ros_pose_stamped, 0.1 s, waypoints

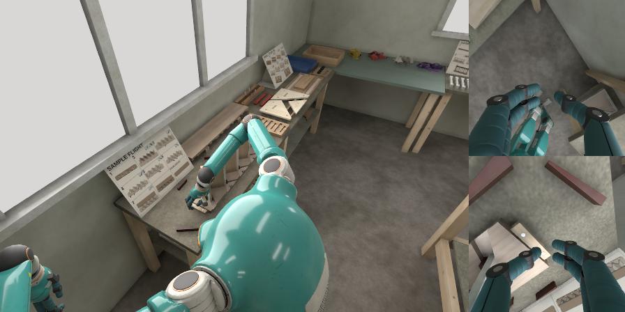R 422 -196 55, 31 10 -95, 49 84 25, 16, tips 0 -17 145, 12 16 147, -12 16 147. L 447 405 237, -1 1 -100, 76 -65 -1, 21, tips 0 20 146, 12 -19 147, -12 -18 146. Base. Camera -167 390 1064, 40 -65 -65, -85 -52 -1
right_pose: {position: {x: 0.4223, y: -0.1959, z: 0.0553}, orientation: {x: 0.270, y: 0.949, z: 0.090, w: 0.138}}
right_gripper: {position: 0.0160}
right_thumb: {thumb_x: 0.0000, thumb_y: -0.0171, thumb_z: 0.1452}
right_index: {index_x: 0.0115, index_y: 0.0160, index_z: 0.1467}
right_middle: {middle_x: -0.0115, middle_y: 0.0160, middle_z: 0.1470}
left_pose: {position: {x: 0.4468, y: 0.4046, z: 0.2368}, orientation: {x: -0.908, y: -0.418, z: 0.001, w: 0.007}}
left_gripper: {position: 0.0210}
left_thumb: {thumb_x: 0.0000, thumb_y: 0.0198, thumb_z: 0.1458}
left_index: {index_x: 0.0115, index_y: -0.0186, index_z: 0.1468}
left_middle: {middle_x: -0.0115, middle_y: -0.0181, middle_z: 0.1465}
base: {forward: 0.0000, left: 0.0000, turn_left: 0.000}

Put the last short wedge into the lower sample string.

right_pose: {position: {x: 0.4526, y: -0.1824, z: 0.0590}, orientation: {x: 0.375, y: 0.917, z: 0.055, w: 0.126}}
right_gripper: {position: 0.0163}
right_thumb: {thumb_x: 0.0000, thumb_y: -0.0177, thumb_z: 0.1456}
right_index: {index_x: 0.0115, index_y: 0.0159, index_z: 0.1468}
right_middle: {middle_x: -0.0115, middle_y: 0.0159, middle_z: 0.1471}
left_pose: {position: {x: 0.4471, y: 0.4042, z: 0.2365}, orientation: {x: -0.908, y: -0.420, z: 0.001, w: 0.006}}
left_gripper: {position: 0.0219}
left_thumb: {thumb_x: 0.0000, thumb_y: 0.0198, thumb_z: 0.1457}
left_index: {index_x: 0.0115, index_y: -0.0191, index_z: 0.1468}
left_middle: {middle_x: -0.0115, middle_y: -0.0172, middle_z: 0.1459}
base: {forward: 0.0003, left: 0.0000, turn_left: 0.000}
